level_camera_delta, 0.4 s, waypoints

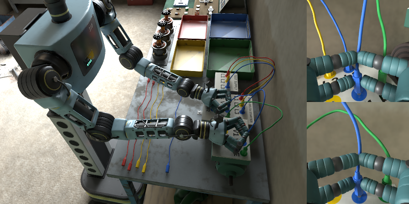R 258 674 422, 98 2 -19, -20 5 -98, 0, tips 19 -5 109, 19 7 109, -19 11 107, -19 -11 108. L 268 786 649, 85 3 -52, -52 7 -85, 0, tips 19 5 109, 19 -6 109, -19 -11 108, -19 11 108. Base. Camera 894, -7 75 66, 100 9 0

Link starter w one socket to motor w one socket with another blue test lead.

R501504500500500500500t500516483i500476472m500478477r500523475 L500505500500500500500t500483483i500523473m500522476r500478476 B500500500
